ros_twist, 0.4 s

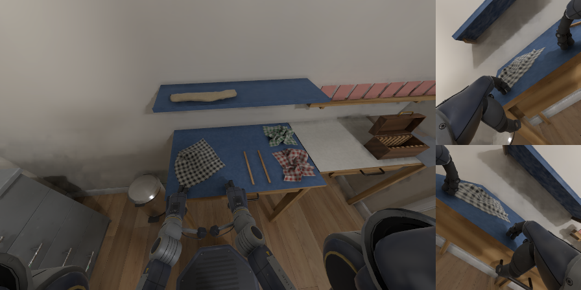R 364 -86 797, 44 2 -90, 90 4 44, 70, tips 15 5 124, 24 90 125, 6 89 125, -10 40 66, -21 39 60. L 363 113 796, 44 -2 -90, -90 3 -44, 69, tips 15 -5 125, 24 -89 125, 6 -89 125, -10 -40 66, -21 -39 60. Base. Head -6 49. Camera 108 -8 1443, 66 -7 -75, -10 -100 0

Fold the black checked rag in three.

right_twist: {linear: {x: 0.000, y: 0.000, z: 0.000}, angular: {x: 0.00, y: 0.00, z: 0.00}}
right_gripper: {position: 0.070}
right_thumb: {thumb_x: 0.000, thumb_y: 0.000, thumb_z: 0.000}
right_index: {index_x: 0.000, index_y: 0.000, index_z: 0.000}
right_middle: {middle_x: 0.000, middle_y: 0.000, middle_z: 0.000}
right_ring: {ring_x: 0.000, ring_y: 0.000, ring_z: 0.000}
right_little: {little_x: 0.000, little_y: 0.000, little_z: 0.000}
left_twist: {linear: {x: 0.003, y: 0.002, z: 0.000}, angular: {x: 0.00, y: 0.00, z: 0.00}}
left_gripper: {position: 0.070}
left_thumb: {thumb_x: 0.000, thumb_y: 0.000, thumb_z: 0.000}
left_index: {index_x: 0.000, index_y: 0.000, index_z: 0.000}
left_middle: {middle_x: 0.000, middle_y: 0.000, middle_z: 0.000}
left_ring: {ring_x: 0.000, ring_y: 0.000, ring_z: 0.000}
left_little: {little_x: 0.000, little_y: 0.000, little_z: 0.000}
cmd_vel: {linear: {x: 0.000, y: 0.000}, angular: {z: 0.000}}
head: {pan: 0.00, tilt: 0.00}
